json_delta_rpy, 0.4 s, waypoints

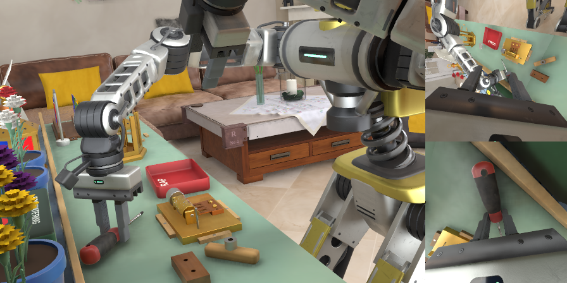R 541 0 17, 0 0 -100, 76 -65 0, 26. L 397 135 312, -1 -70 -71, 2 71 -70, 59. Base. Camera 648 797 388, -35 -90 -27, -92 38 -9

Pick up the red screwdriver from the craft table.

{"right": {"position": {"x": -24.9, "y": -0.2, "z": 56.4}, "rotation": {"roll": 2.5, "pitch": -0.5, "yaw": 2.5}, "grip": 0.00}, "left": {"position": {"x": -0.9, "y": -2.1, "z": -0.9}}, "base": {"forward": -0.2, "left": 0.0, "turn_left": 0.0}}
